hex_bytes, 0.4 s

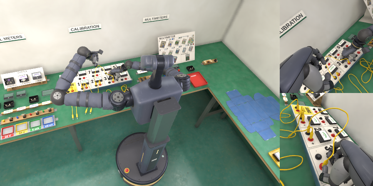R -139 1273 1148, -18 95 -27, -91 -6 41, 12, tips 17 28 106, 17 66 107, 6 44 74, -10 40 66, -22 39 57. L -233 971 1027, 21 98 1, 1 0 -100, 14, tips 17 -26 106, 17 -67 108, 6 -43 74, -10 -40 66, -21 -39 59. Base. Camera 1343, 6 78 62, 100 -8 0

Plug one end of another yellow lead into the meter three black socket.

7758215E0800800800E1E8008008008008008008008008008008008008047FF80D800800800800800800DB5800800800800800800800800800800800800800800800800800800
